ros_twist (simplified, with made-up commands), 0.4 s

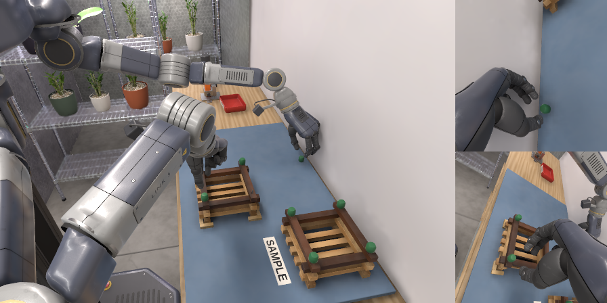R 391 -111 176, 0 0 -100, 28 96 0, 26, tips 15 26 125, 24 67 125, 7 68 125, -10 40 66, -22 39 60. L 720 89 62, 18 11 -98, -50 87 0, 27, tips 15 -26 125, 24 -68 125, 7 -67 125, -10 -40 66, -21 -39 59. Base. Camera 373 -596 586, 13 80 -58, 98 -18 -3

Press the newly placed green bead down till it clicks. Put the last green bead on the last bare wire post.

right_twist: {linear: {x: -0.032, y: -0.209, z: 0.032}, angular: {x: 0.01, y: -0.01, z: -0.10}}
right_gripper: {position: 0.026}
right_thumb: {thumb_x: 0.000, thumb_y: 0.000, thumb_z: 0.000}
right_index: {index_x: 0.000, index_y: 0.000, index_z: 0.000}
right_middle: {middle_x: 0.000, middle_y: 0.000, middle_z: 0.000}
right_ring: {ring_x: 0.000, ring_y: 0.000, ring_z: 0.000}
right_little: {little_x: 0.000, little_y: 0.000, little_z: 0.000}
left_twist: {linear: {x: -0.001, y: -0.001, z: 0.001}, angular: {x: 0.00, y: 0.00, z: 0.00}}
left_gripper: {position: 0.027}
left_thumb: {thumb_x: 0.000, thumb_y: 0.000, thumb_z: 0.000}
left_index: {index_x: 0.000, index_y: 0.000, index_z: 0.000}
left_middle: {middle_x: 0.000, middle_y: 0.000, middle_z: 0.000}
left_ring: {ring_x: 0.000, ring_y: 0.000, ring_z: 0.000}
left_little: {little_x: 0.000, little_y: 0.000, little_z: 0.002}
cmd_vel: {linear: {x: 0.000, y: 0.000}, angular: {z: 0.000}}
